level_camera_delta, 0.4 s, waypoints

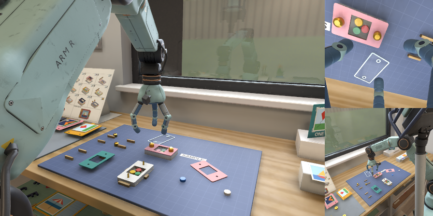R -36 251 691, -1 100 -1, -79 0 61, 83, tips 0 -51 147, 43 24 147, -42 24 147. Base. Camera 338, 0 26 97, 100 0 0

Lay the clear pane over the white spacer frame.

R523535580501510499499t500502500i499500500m500500500
